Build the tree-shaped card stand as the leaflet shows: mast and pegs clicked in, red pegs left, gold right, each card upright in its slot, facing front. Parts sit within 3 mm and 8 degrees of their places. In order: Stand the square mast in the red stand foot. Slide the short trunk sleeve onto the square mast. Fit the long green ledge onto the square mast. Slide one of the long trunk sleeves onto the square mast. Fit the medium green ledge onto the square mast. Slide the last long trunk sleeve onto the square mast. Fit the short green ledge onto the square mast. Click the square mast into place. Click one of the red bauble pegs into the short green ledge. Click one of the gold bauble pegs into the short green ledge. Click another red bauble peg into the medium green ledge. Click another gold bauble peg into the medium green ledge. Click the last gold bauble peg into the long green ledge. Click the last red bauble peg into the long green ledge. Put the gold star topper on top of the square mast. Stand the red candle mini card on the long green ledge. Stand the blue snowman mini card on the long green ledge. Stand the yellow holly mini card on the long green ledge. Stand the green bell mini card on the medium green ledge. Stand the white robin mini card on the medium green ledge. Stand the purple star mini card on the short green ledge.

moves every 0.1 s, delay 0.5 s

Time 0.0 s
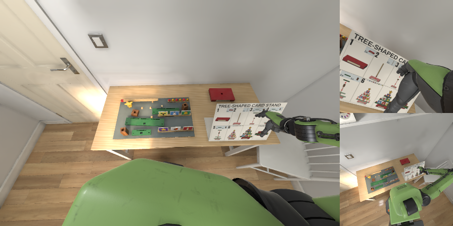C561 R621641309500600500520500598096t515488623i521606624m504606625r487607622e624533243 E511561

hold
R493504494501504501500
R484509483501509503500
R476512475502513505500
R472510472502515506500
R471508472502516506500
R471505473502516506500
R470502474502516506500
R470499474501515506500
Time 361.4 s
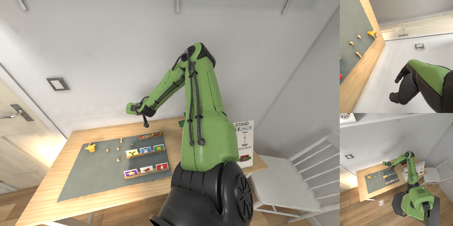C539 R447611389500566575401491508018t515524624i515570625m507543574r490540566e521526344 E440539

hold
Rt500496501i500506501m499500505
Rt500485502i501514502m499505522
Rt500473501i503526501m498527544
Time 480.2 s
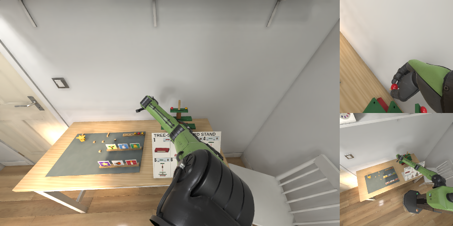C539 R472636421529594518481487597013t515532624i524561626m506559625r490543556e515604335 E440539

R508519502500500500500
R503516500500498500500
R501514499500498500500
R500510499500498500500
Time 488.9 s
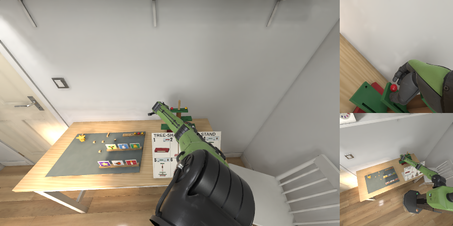C539 R493652426533594511498489599031t515523624i524569625m506569625r490541563e518604335 E440539

R497495499
R492488497t501501501
R486478494t500501500
R481469491
R484469486502502501500t500501499
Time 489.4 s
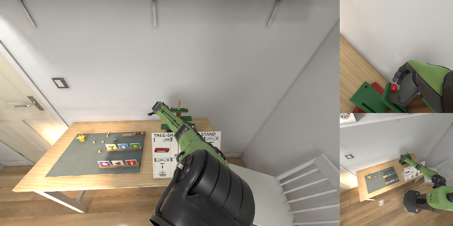C539 R493652426533594511498489599032t515522624i524569625m507569625r490540566e518604335 E440539

R492479478505504503500
R502492471508505504500t500501500
R511500468509506504500
R518502468510505504500
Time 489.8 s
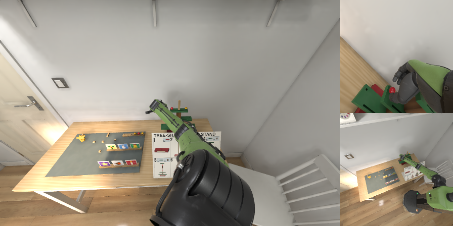C539 R487644424533594511498489599030t515524625i524569625m507569625r490540566e518603335 E440539

R522499469511503502500
R524491470511502500500
R526481471512502498500
R526474470513502496500
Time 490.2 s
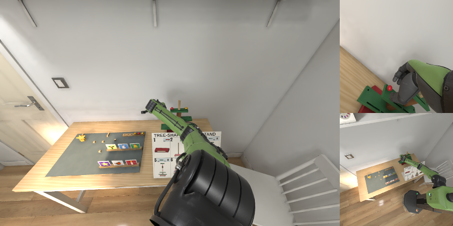C539 R487638413529594519506479598029t515524624i524569625m507569625r490540566e529606332 E440539

R525471467513503494500
R519473464512503495500
R512479461509501497500
R506488469506500498500
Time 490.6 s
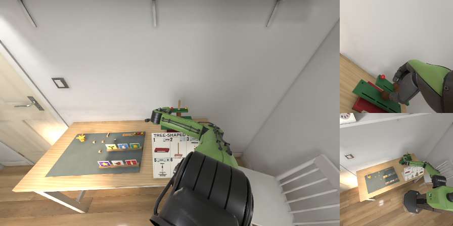C539 R497634400529589535509462592029t515525624i524569625m507569625r490540566e550596331 E440539

R503495486
hold
hold
R500500500
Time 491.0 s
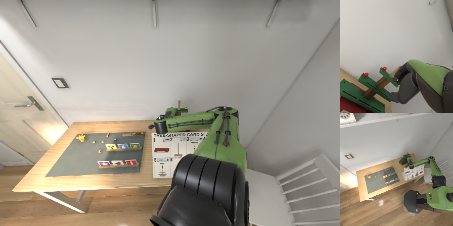C539 R506623385535580549508445583029t515525624i524569625m507569625r490540566e558575336 E440539

B503500497
B514500487
B528499473
R498502502 B542499462
